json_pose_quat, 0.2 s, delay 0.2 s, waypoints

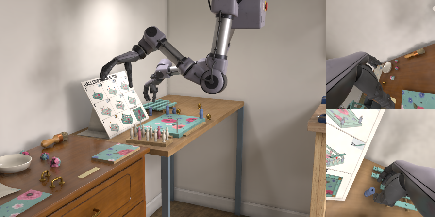R 554 -393 97, -1 0 -100, 86 -50 -1, 32, tips 15 23 124, 23 70 125, 5 71 125, -11 40 66, -27 38 60. L 466 288 316, 12 34 -93, -88 -40 -26, 96, tips 15 12 123, 26 -105 124, 5 -106 125, -16 -106 122, -40 -102 103. Base. Camera -216 1869 604, 29 -93 -23, -96 -29 -1
{"right": {"position": [0.554, -0.393, 0.097], "rotation": [0.004, -0.866, -0.499, 0.005], "gripper": 0.032, "thumb": [0.015, 0.023, 0.124], "index": [0.023, 0.070, 0.125], "middle": [0.005, 0.071, 0.125], "ring": [-0.011, 0.040, 0.066], "little": [-0.027, 0.038, 0.060]}, "left": {"position": [0.466, 0.288, 0.316], "rotation": [0.178, -0.837, 0.517, 0.038], "gripper": 0.096, "thumb": [0.015, 0.012, 0.123], "index": [0.026, -0.105, 0.124], "middle": [0.005, -0.106, 0.125], "ring": [-0.016, -0.106, 0.122], "little": [-0.040, -0.102, 0.103]}, "base": [0.000, 0.000, 0.000]}

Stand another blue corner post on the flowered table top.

{"right": {"position": [0.557, -0.395, 0.076], "rotation": [0.001, -0.867, -0.499, 0.003], "gripper": 0.033, "ring": [-0.011, 0.040, 0.065]}, "left": {"rotation": [0.177, -0.837, 0.517, 0.038]}}
